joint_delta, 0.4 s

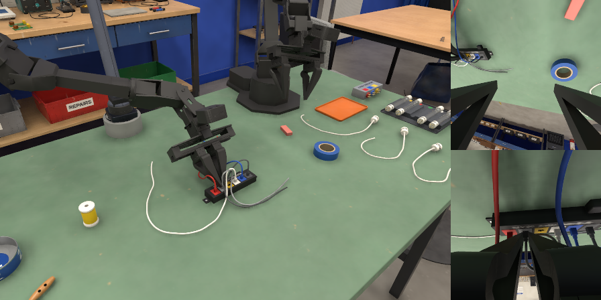R joints 74 55 52 -51 64 89, 370 87 832, 74 6 -67, -8 100 0, 5. L joints 27 -32 139 3 42 24, 309 334 949, 44 -26 -86, 10 96 -24, 66. Camera 816 -196 1268, -69 46 -56, 54 84 1

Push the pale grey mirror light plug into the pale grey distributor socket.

R501500500501498500515
